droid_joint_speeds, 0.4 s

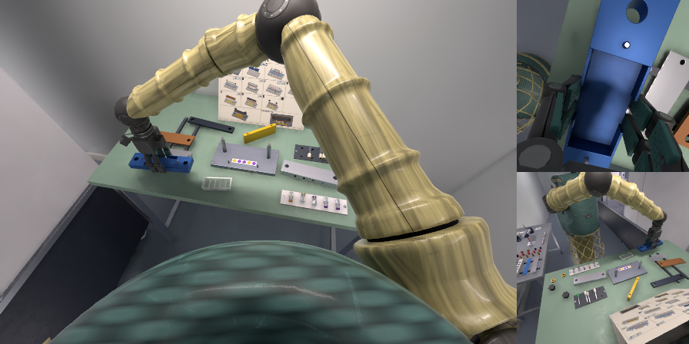R joints 108 -12 58 83 -64 -59 1, 639 333 79, 0 0 -100, 99 -15 0, 60. Torso joints 716. Base. Head -3 54. Camera 124 -4 695, 59 -3 -81, -5 -100 0

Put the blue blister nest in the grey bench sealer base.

[0.14, 0.39, -0.05, 0.35, -0.03, 0.06, -0.03, 0.54, -0.002, 0.000, 0.000, 0.000, 0.00, 0.00]
